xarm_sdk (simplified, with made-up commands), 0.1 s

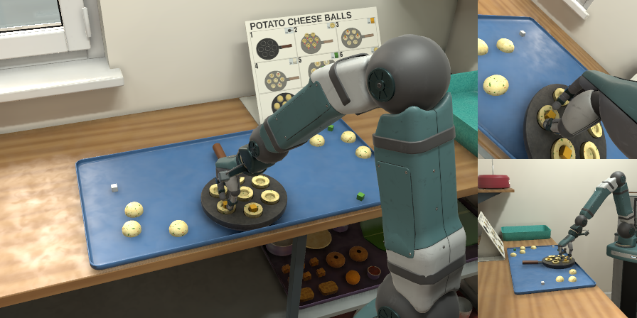R 512 -159 54, 5 9 -99, 87 -50 0, 11, tips 15 28 124, 15 65 125, 6 44 67. Base. Camera -2 562 775, 46 -68 -57, -83 -56 1
arm.set_servo_cartesian([511.7, -159.0, 53.7, -179.9, -6.0, 60.3])
arm.set_gripper_position(99)
arm.move_thumb(14.6, 28.3, 124.1)
arm.move_index(15.1, 64.5, 125.4)
arm.move_middle(6.3, 44.4, 66.5)
base.move(0.0, 0.0, 0.0)

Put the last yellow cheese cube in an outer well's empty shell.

arm.set_servo_cartesian([511.8, -159.0, 53.6, -180.0, -5.9, 60.2])
arm.set_gripper_position(175)
arm.move_thumb(15.6, 23.3, 124.1)
arm.move_index(15.1, 69.5, 125.4)
arm.move_middle(6.3, 45.4, 70.5)
